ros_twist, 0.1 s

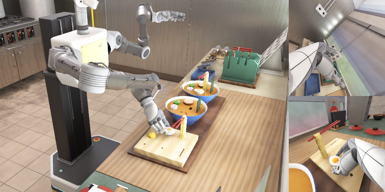R 650 -176 54, 61 21 -76, 36 -93 3, 23, tips 14 23 134, 17 78 135, 6 47 80, -11 43 71. L 403 521 417, 99 -11 -10, -11 -99 -2, 104, tips 9 10 133, 25 -112 135, 6 -113 135, -11 -113 131. Base. Camera 1031 -1149 762, -41 79 -46, 89 46 0

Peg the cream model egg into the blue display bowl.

right_twist: {linear: {x: 0.000, y: 0.000, z: 0.000}, angular: {x: 0.00, y: 0.00, z: 0.00}}
right_gripper: {position: 0.007}
right_thumb: {thumb_x: 0.000, thumb_y: 0.000, thumb_z: 0.000}
right_index: {index_x: 0.000, index_y: 0.000, index_z: 0.000}
right_middle: {middle_x: 0.000, middle_y: 0.000, middle_z: 0.000}
right_ring: {ring_x: 0.000, ring_y: 0.000, ring_z: 0.000}
left_twist: {linear: {x: 0.000, y: 0.000, z: 0.000}, angular: {x: 0.00, y: 0.00, z: 0.00}}
left_gripper: {position: 0.104}
left_thumb: {thumb_x: 0.000, thumb_y: 0.000, thumb_z: 0.000}
left_index: {index_x: 0.000, index_y: 0.000, index_z: 0.000}
left_middle: {middle_x: 0.000, middle_y: 0.000, middle_z: 0.000}
left_ring: {ring_x: 0.000, ring_y: 0.000, ring_z: 0.000}
cmd_vel: {linear: {x: 0.000, y: 0.000}, angular: {z: 0.00}}
